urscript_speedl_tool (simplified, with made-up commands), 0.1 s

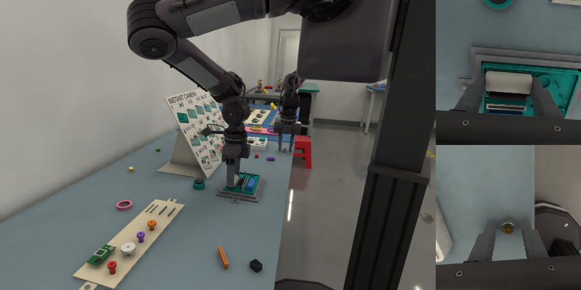R 307 372 1129, 0 100 0, 96 0 -29, 34. L 57 353 760, 0 100 0, 30 0 95, 56. Base. Camera 391, 1 31 95, 100 -3 0

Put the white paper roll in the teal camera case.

right: speedl(in_tool([0.000, 0.000, 0.000, 0.00, 0.00, 0.00]), a=5)
right: rq_move(255)
left: speedl(in_tool([0.000, 0.000, 0.000, 0.00, 0.00, 0.00]), a=5)
left: rq_move(90)
set_base([0.000, 0.000, 0.00])
